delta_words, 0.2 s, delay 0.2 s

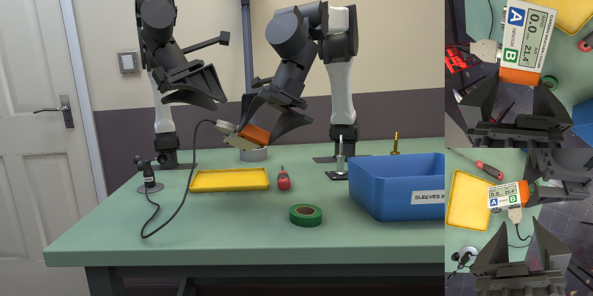R -12 30 576, 45 88 -16, 38 -35 -85, 52. L 61 102 551, -47 87 -15, 85 49 16, 66. Camera 264, -2 22 97, 100 7 0

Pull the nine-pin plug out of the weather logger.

R right 2 down 26 away 2 tipaway 2 tipright 1 L close 5
